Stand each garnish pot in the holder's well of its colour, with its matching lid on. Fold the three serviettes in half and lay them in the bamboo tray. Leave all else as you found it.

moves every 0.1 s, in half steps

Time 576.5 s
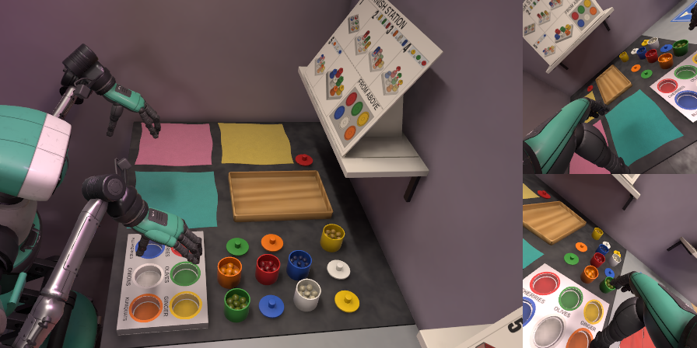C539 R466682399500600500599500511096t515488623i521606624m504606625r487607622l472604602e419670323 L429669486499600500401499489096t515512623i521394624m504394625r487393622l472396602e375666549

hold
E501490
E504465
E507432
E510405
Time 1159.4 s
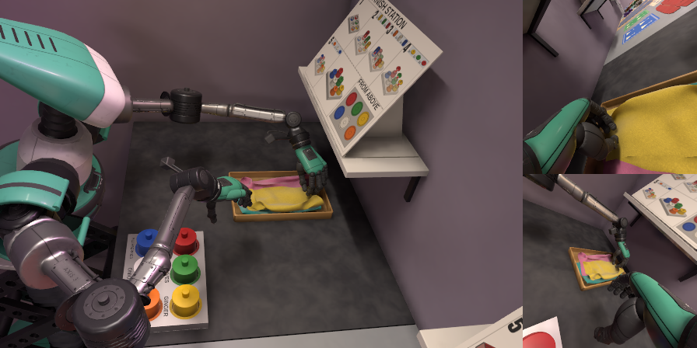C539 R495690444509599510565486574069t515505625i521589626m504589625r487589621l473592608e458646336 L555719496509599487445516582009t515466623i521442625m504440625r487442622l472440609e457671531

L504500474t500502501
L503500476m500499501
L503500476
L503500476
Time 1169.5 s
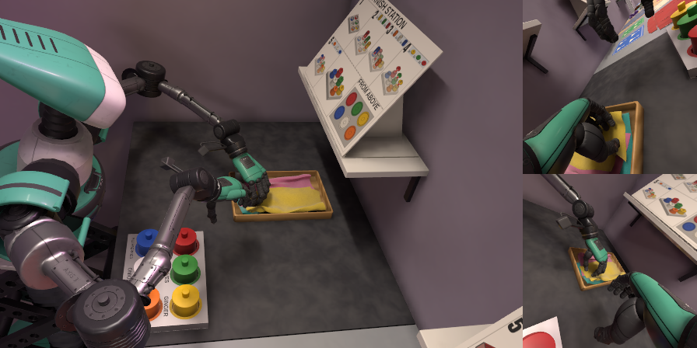C539 R495690444509599510565486574069t515505625i521589626m504589625r487589621l473592608e459647336 L510720484514598484436521574022t515471624i521434625m504435625r487434622l472432609e424668563

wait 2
L500500500
L500502500
hold
L499502502
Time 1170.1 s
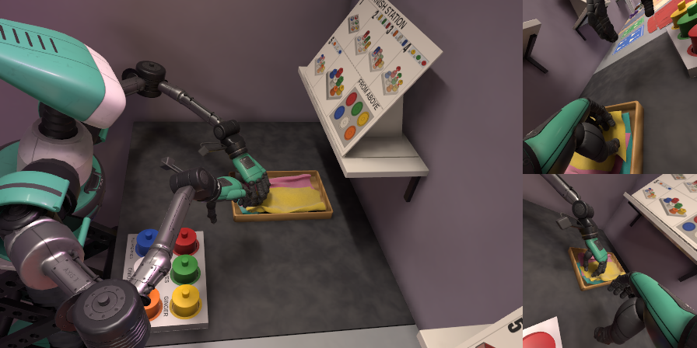C539 R495690444509599510565486574069t515505625i521589626m504589625r487589621l473592608e459647336 L510721484514598484436521574022t515471624i521434625m504435625r487434622l472432609e424668563

L501500503
L503500507
L504500509
L504500512
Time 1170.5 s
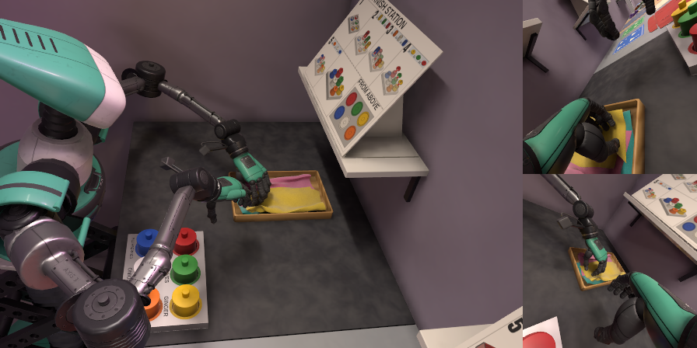C539 R495690444509599510565486574069t515505625i521589626m504589625r487589621l473592608e459647336 L511721485514598484436521574022t515471624i521434625m504435625r487434622l472432609e424668563

L504498509
L503498507
L501500503
hold
hold
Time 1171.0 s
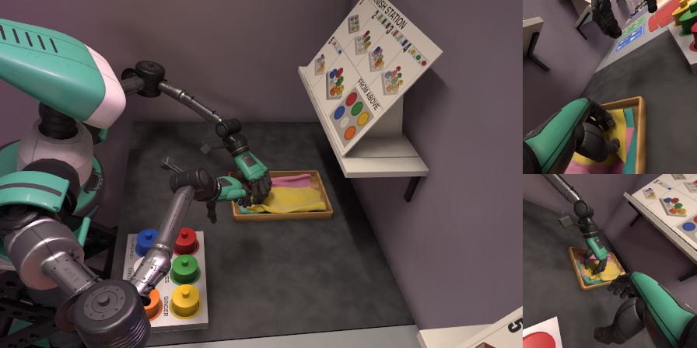C539 R495690444509599510565486574069t515505625i521589626m504589625r487589621l473592608e459647336 L511721486514598484436521574022t515471624i521434625m504435625r487434622l472432609e423668563

hold
L501500503
L501498505
L502498508
L504500509
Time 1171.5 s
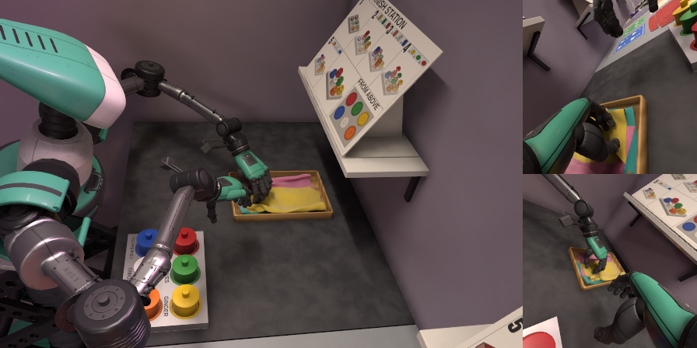C539 R495690444509599510565486574069t515505625i521589626m504589625r487589621l473592608e459647336 L512721488514598484436521574022t515471624i521434625m504435625r487434622l472432609e423668563

L504500509
L505500508
L503498507
L502498504
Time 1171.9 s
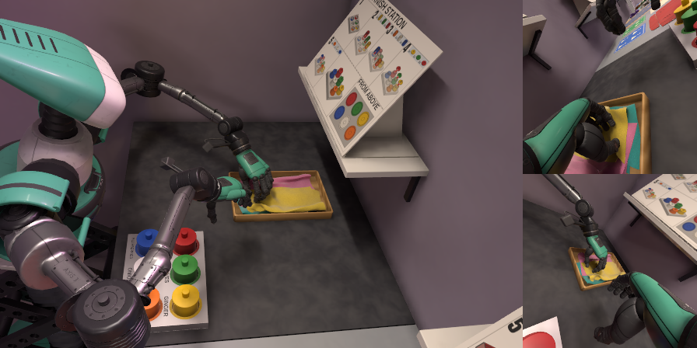C539 R495690444509599510565486574069t515505625i521589626m504589625r487589621l473592608e459647336 L513721489514598484436521574022t515471624i521434625m504435625r487434622l472432609e423668563

L501500503
hold
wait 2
L500492500
L500486500t500501501
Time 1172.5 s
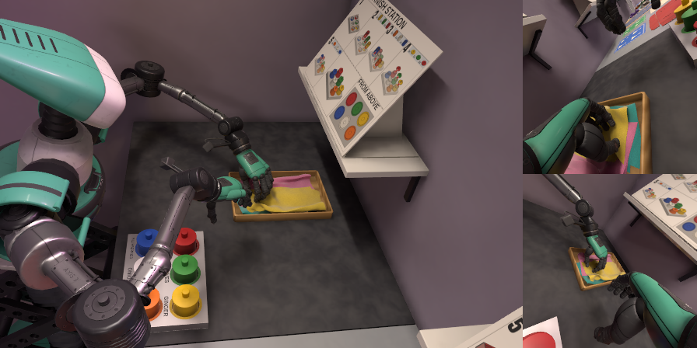C539 R495690444509599510565486574069t515505625i521589626m504589625r487589621l473592608e459647336 L513720489514598484436521574022t515471624i521434625m504435625r487434622l472432609e423668563

L500478500
L498472499t500501500
L498464499
L500458500t500502500i500498500m500498500r500498500l500498500
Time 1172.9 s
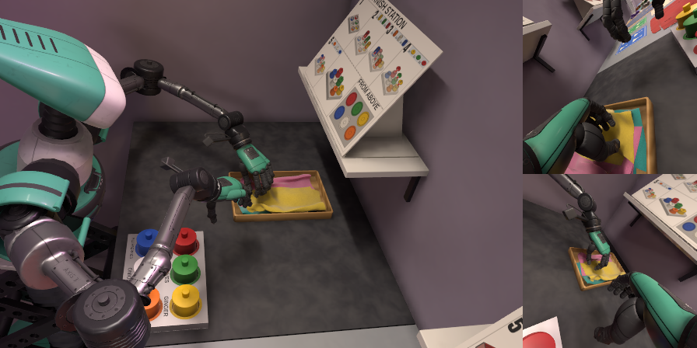C539 R495690444509599510565486574069t515505625i521589626m504589625r487589621l473592608e459647336 L513715489514598484436521574023t515472624i521434625m504435625r487434622l472432609e423667564

L501454503502498501500t500503500i500497500m500497500r500497500l500497500
L501450505
L500446507502496501500t500507500i500493500m500493500r500493500l500493500
L500442507501496503500t500502500i500498500m500498500r500498500l500498500e498476503
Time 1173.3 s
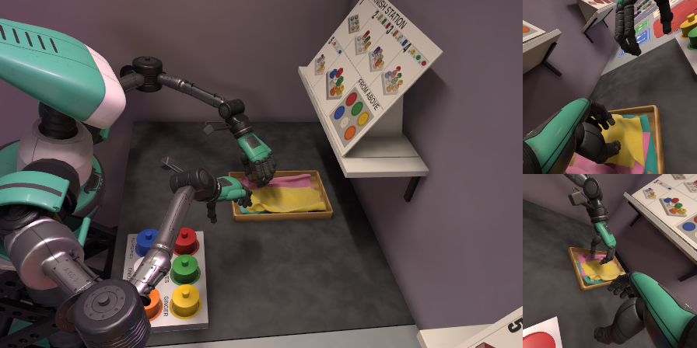C539 R495690444509599510565486574069t515505625i521589626m504589625r487589621l473592608e459647336 L513705490513598485435520573030t514476625i521431626m504431625r487430622l472428610e422664564

L501438510502494504500t501506500i500494500m500494500r500494500l500494500
L502432513505492503500t501501500i500499500m500499500r500499500l500499500
L503428514505492503500t500507500i500493500m500493500r500493500l500493500
L503428514502492504500t500502500i500499500m500499500r500498500l500499500
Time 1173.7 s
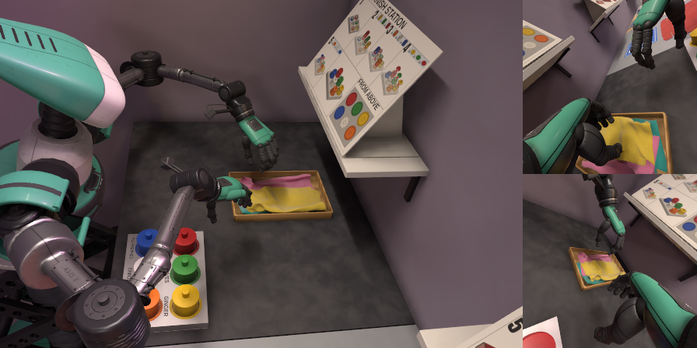C539 R495690444509599510565486574069t515505625i521589626m504589625r487589621l473592608e458646336 L513691493512599489431517570040t515480625i521426626m504426625r487425622l472423610e423659564

L503438511502494504500t500507500i500494500m500494500r500494500l500494500
L501456510502496504500t500510500i500490500m500490500r500490500l501490499
L500476504t500515500i500485500m500485500r500485500l500486498
L500492500500498500500t500514500i500486500m500486500r500486500l500488497
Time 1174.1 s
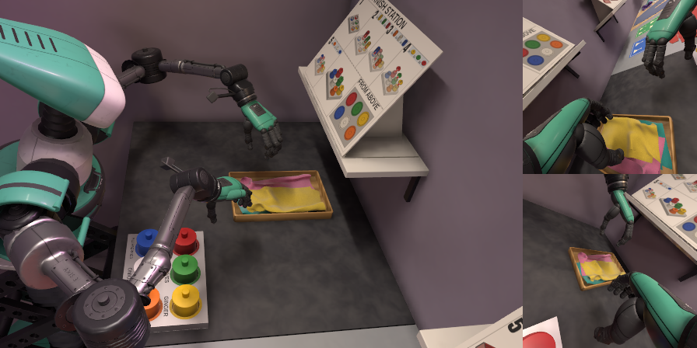C539 R495690444509599510565486574069t515505625i521589626m504589625r487589621l473592608e458646336 L514682495510599490428514568062t515491625i521414626m504415626r487414622l472411609e425657564

hold
L500500500
E498501
Ll501500500 E483505
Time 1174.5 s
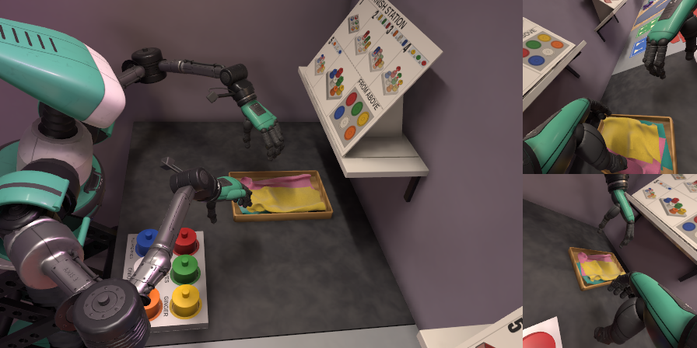C539 R495690444509599510565486574069t515505625i521589626m504589625r487589621l473592608e458646336 L514682495510599490428514568080t515501625i521406626m504406626r487406622l472405607e425657564

E455512
E420522
E389530
E368536
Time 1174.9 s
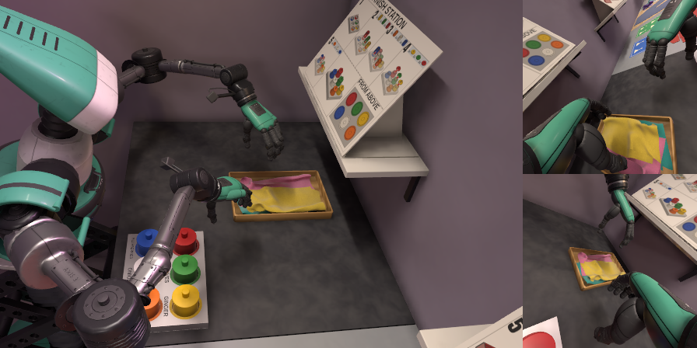C539 R495690444509599510565486574069t515505625i521589626m504589625r487589621l473592608e458646336 L514682495510599490428514568080t515501625i521406626m504406625r487406622l473405607e425657564

E361538
E369536
E391530
E426520
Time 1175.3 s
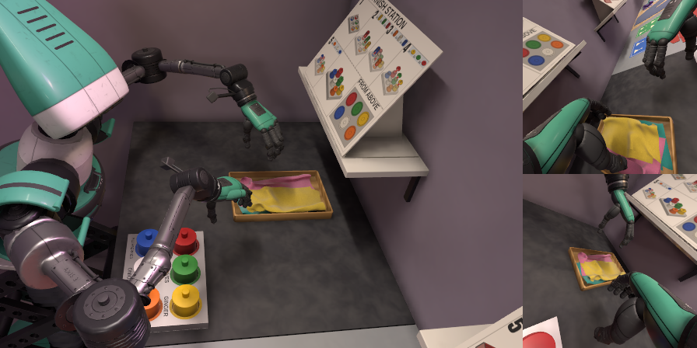C539 R495690444509599510565486574069t515505625i521589626m504589625r487589621l473592608e458646336 L514682495510599490428514568080t515501625i521406626m504406625r487406622l473405607e425657564

hold
hold
hold
hold
